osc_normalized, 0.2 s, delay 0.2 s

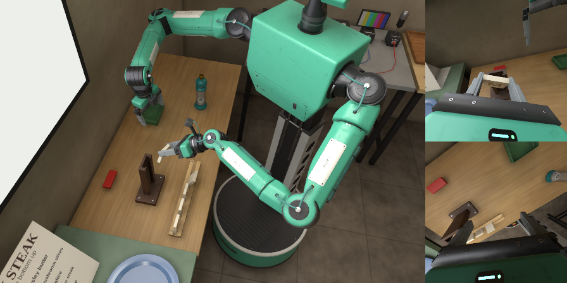R 427 -385 299, -18 3 -98, -95 -26 17, 110. L 505 -202 295, 53 -71 -47, -85 -39 -36, 55. Base. Camera 953 454 1281, -47 -44 -77, -72 69 5

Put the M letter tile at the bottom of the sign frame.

[0.033, -0.141, -0.064, -0.112, -0.117, 0.131, -1.00, 0.084, -0.081, -0.032, -0.007, 0.147, 0.078, 0.20, 0.000, 0.000, 0.000]
